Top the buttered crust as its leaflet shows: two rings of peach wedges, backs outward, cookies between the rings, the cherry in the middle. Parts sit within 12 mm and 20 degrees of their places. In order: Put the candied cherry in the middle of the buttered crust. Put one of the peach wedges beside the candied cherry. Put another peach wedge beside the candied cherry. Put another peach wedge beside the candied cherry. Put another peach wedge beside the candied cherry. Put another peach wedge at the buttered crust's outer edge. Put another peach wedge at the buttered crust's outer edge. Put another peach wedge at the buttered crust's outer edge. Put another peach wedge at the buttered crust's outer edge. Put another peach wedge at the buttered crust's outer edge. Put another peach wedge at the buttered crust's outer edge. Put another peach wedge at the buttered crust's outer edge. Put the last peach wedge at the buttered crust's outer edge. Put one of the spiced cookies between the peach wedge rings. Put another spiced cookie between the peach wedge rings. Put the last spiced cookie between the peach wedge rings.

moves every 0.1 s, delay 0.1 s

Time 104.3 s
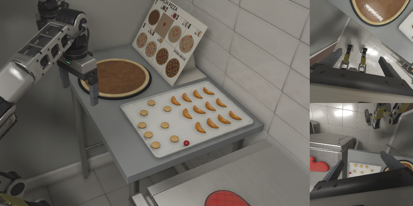C539 R452643438500600500425500566110e420605375 L414656526500600500575500434110e347614549

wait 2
L500502500
L500505499499501500500
L501508499499502501500
L501510499499503501500e505511505
L501513498498503501500e505515507
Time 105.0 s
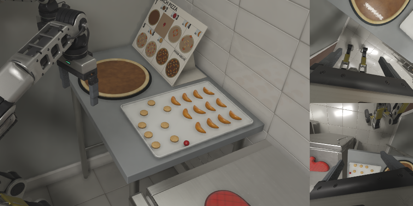C539 R452642438500600500425500566110e420605375 L414659525499600499574500432110e347615549

L501516497498504501500e505517508
L501518497498504501500e506519508
L501520496497505500500e506522509
L501522495496505500500e505525510
L501524494496505500500e506527509
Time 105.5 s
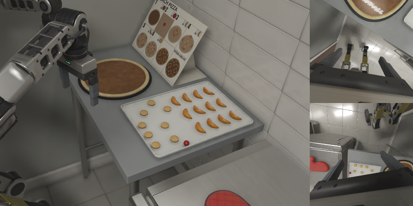C539 R452643438500600500425500566110e420606375 L415668523498600494568497427110e350625554

L501526493496506500500e506531509
L501527492495506499500e504534509
L500527491494505498500e504538508
L500528490494505498500e503539506
L500528490494505498500e502542504
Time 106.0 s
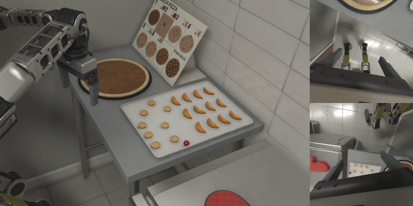C539 R452643438500600500425500566110e420605375 L415681520498599486561490421110e353643559

Re500500500 L499528489493504497500e499544503
L498528489493503496500e497545501
L498527490493502495500e494547499
L498527490492501495500e492548496
L497527490492499495500e490548493
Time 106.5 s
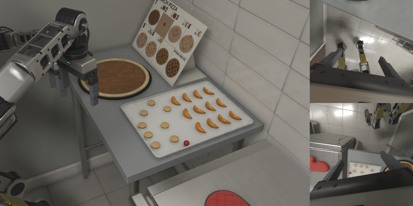C539 R452643438500600500425500566110e420606375 L414696514503596474554476419110e352667560

L497527491493498495500e487548490
L496526493493496495500e485548487
L494526494493495495500e482547484
L493526496493494496500e479545482
L492526498494492497500e477542479
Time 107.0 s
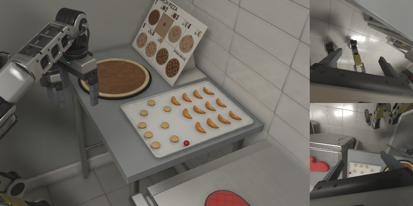C539 R452643438500600500425500566110e420606375 L412712509515590460555459428110e344693554

L490526500495490497500e474540477
L488527501496489498500e472537475
L485528503496489499500e470533473
L483528504497489500500e469530471
L480528505498488501500e469526470
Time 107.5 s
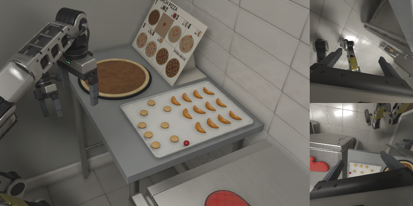C539 R452642438500600500425500566110e420605375 L405727510527586456566450444110e330714541

L478528506499487502500e468522470
L475528507499487503500e468518470
L472527507500487505500e468515469
L470526506501488506500e469511470
L469526506501489506500e470508471
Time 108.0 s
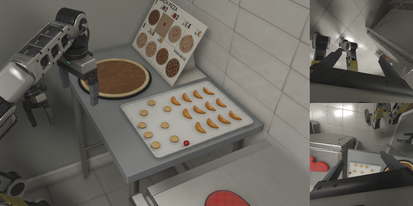C539 R452642438500600500425500566110e420605375 L392742513532587462580454462110e312726524

L467525506502489507500e471505472
L466522505502490507500e472502473
L466520505503490507500e474500475
L466518504503491508500e476499477
L467516503502492508500e478497479
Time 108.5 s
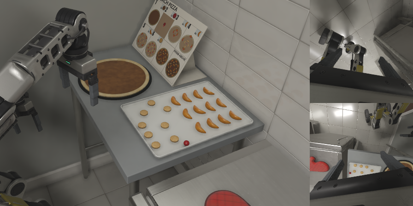C539 R452643438500600500425500566110e420605375 L373754516528592471591465478110e296728509

L469514502502493507500e480495481
L471512502503494507500e482495483
L474509502503495507500e485495485
L477507501502496506500e487495487
L480506501502497505500e489496489
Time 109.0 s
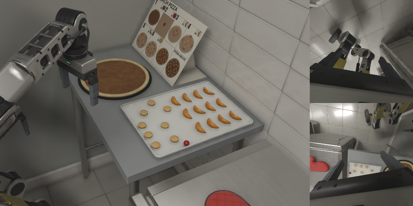C539 R452642438500600500425500566110e420605375 L357761518518596478597479488110e285725499

L483505501502498504500e491497492
L487503500501498503500e493497494
L491502500e495498496
L496501500500499501500e498499498
hold
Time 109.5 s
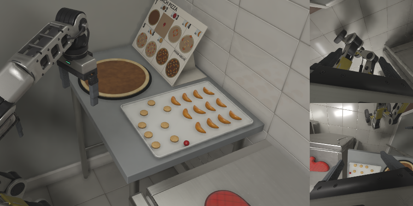C539 R452643438500600500425500566110e420606375 L350763518514597480598484491110e281724494

L500500500
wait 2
B501500498
B507500488
B517500472
B527499456
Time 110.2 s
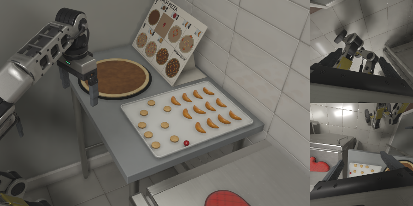C539 R452642437500600500426500567110e420605375 L351763518514597480598484490110e282723496

R501501500 B534498444
L501500500 B539498436
R500500499 B540498433
B538498436
B534498444
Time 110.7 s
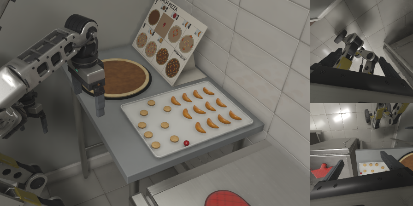C539 R459643428500600500440500580110e415606373 L376763527510597478595484472110e306724521

B526498456
B517499471
R499500500 B507500489
R500499501 L499500500 B504500506
B508500522
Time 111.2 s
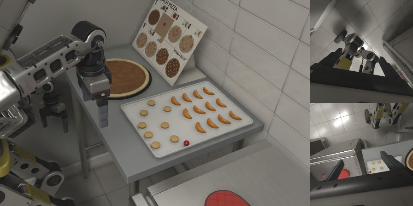C539 R465643419500600500454500589110e413606373 L399763531505597477589485457110e326724534

B515500536
R502501502 L500500501 B522501548
B527502559
B530502567
B532502571
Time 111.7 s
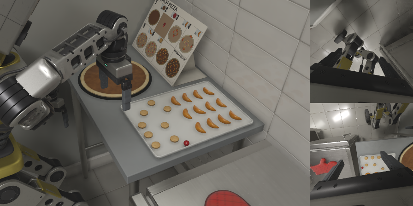C539 R479642439500600500442500581110e434605385 L397763539509597478594484470110e324723531

B532502572
B531502570
B529502565
B525501557
B520501546
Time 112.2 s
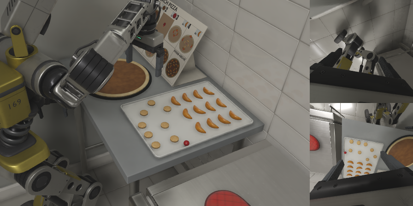C539 R496643475500600500424500565110e469605415 L392763552514597481599484494110e323723527

B514501533
B508500518
R499500498
hold
hold
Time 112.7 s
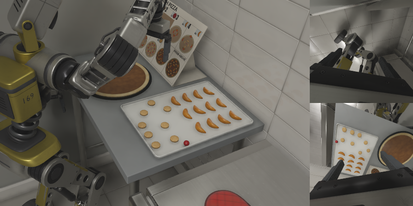C539 R502642496500600500416500554110e480605429 L389763559517597483599484507110e324723525

hold
hold
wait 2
R501500499
R502502496500499500500
R505504491501498500500
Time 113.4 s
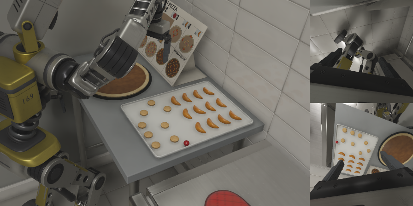C539 R502643495500600500416500554110e480606428 L389763559517597483599484506110e324723525

R507506486501496500500e500511488
R509509483501495500500e500514486
R510512481502493501500e501519484
R512516479502491501500
R512519478501490501500
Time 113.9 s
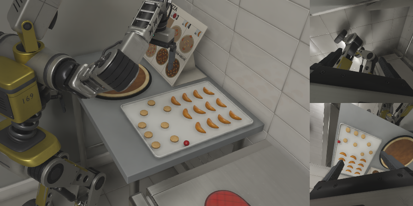C539 R506647487499600503412498547110e480613422 L389763559517597483599484506110e324723525

R510523480501488501500
R509525483501485501500e508533486
R508527487501483501500e511535489
R507528491501481501500e512534493
R506527496500480500500e514533497
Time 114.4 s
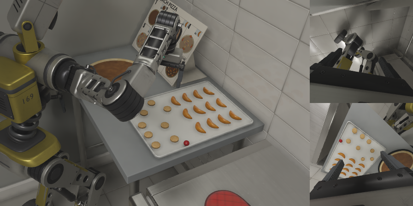C539 R511660477496600505403495523110e484630414 L389763559517597483599484506110e324723525

R505525499500479499500e515532501
R504523503500479499500e514528503
R503520505499479498500e514523506
R503517507499480498500e515522508
R503514508499482497500e514519509
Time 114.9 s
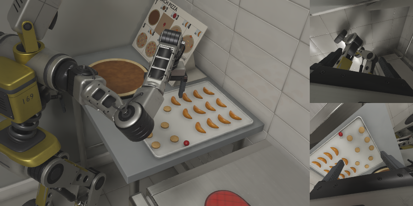C539 R514673478495600504401496484110e492646414 L389763559517597483599484506110e324724525

R503510508498485497500e512513508
R502508507498487497500e510510507
R502506505499490498500e507507506
R501503504499493499500e505504504
Re504503503
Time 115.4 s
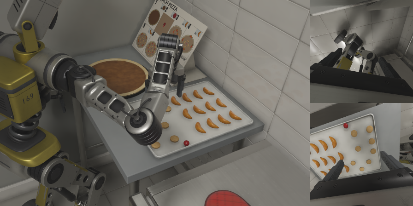C539 R515678481499600501410500457110e497654418 L389763559517597483599484506110e324723525

R500500501500499500500
hold
hold
hold
R506504494500500500460e493496494
